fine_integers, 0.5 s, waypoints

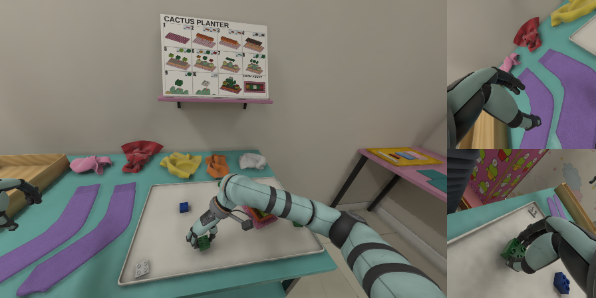R 453 -51 32, 0 0 -100, -13 99 0, 26, tips 13 19 104, 18 57 105, 3 58 105. L 522 336 186, 0 0 -100, -100 -8 0, 53, tips 13 -6 104, 18 -72 106, 3 -72 105. Base. Head -15 18. Camera 210 -23 501, 83 -24 -51, -25 -97 6
45316,-5139,3159,-2123,31325,46,2623,1323,1880,10411,1827,5721,10511,310,5805,10473,52189,33640,18635,-23099,21293,-7,5293,1256,-628,10441,1775,-7170,10558,345,-7191,10527,0,0,0,-2567,3099

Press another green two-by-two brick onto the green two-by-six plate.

48225,-10716,7847,-2134,31330,57,1140,1518,4141,9741,1751,4301,10077,369,5043,10270,52197,33672,18587,-23083,21259,-2,5224,1285,-699,10480,1771,-7222,10561,345,-7225,10527,-39,3,0,-2567,3111
